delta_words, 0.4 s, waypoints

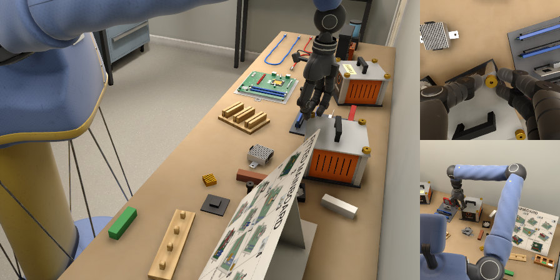R 298 524 904, 0 100 0, 70 0 71, 21, tips 0 -22 177, 15 21 178, -15 21 178. Base. Camera 662, 0 57 82, 100 -1 0

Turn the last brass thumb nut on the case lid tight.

R right 2 near 1 ccw 44 open 1t500500500i500500500m500500500 B500500500
